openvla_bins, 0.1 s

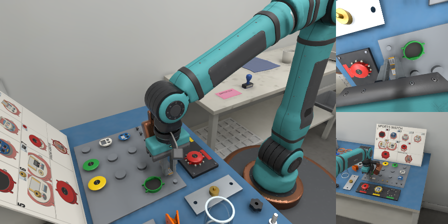R 3 165 629, 3 84 53, -88 28 -39, 15. Camera 1302, -3 -85 -53

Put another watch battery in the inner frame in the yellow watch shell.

128 122 128 128 128 128 28
